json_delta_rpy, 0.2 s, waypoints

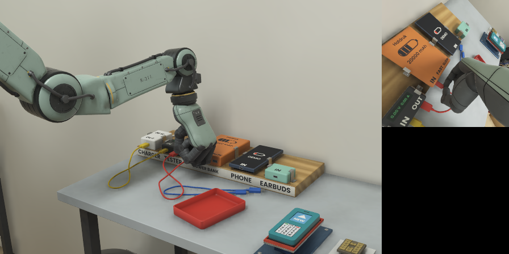R 684 128 41, -20 41 -89, 32 -83 -46, 0, tips 20 47 129, 25 63 132, 8 54 76, -13 51 67. Base. Camera 81 -916 543, 48 81 -32, 85 -52 -3

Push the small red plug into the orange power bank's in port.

{"arm": {"position": {"x": 9.5, "y": 4.5, "z": 2.6}, "rotation": {"roll": 0.1, "pitch": -0.6, "yaw": 0.2}, "thumb": {"thumb_x": 5.4, "thumb_y": 18.8, "thumb_z": -12.1}, "index": {"index_x": 4.1, "index_y": -17.7, "index_z": -12.6}, "middle": {"middle_x": 0.0, "middle_y": -0.4, "middle_z": 0.4}, "ring": {"ring_x": 0.0, "ring_y": 0.0, "ring_z": -0.1}}, "base": {"forward": 0.1, "left": 0.0, "turn_left": 0.0}}
